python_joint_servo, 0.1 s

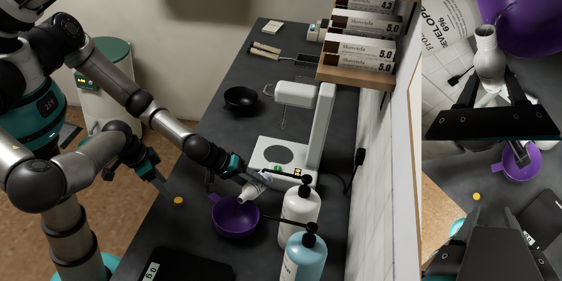R joints 90 29 -112 123 -127 60 -114, 365 18 142, 34 26 -90, 64 -77 2, 50. L joints 33 17 -41 78 -10 -63 129, 598 157 82, 76 22 -61, -65 17 -74, 45. Torso joints 407. Camera 714 -660 939, -24 73 -64, 95 31 0
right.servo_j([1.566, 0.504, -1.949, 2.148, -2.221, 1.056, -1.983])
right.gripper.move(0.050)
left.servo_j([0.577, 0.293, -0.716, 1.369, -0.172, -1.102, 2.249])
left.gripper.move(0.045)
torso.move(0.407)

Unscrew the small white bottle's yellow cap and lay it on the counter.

left.servo_j([0.576, 0.294, -0.715, 1.371, -0.171, -1.102, 2.249])
left.gripper.move(0.035)
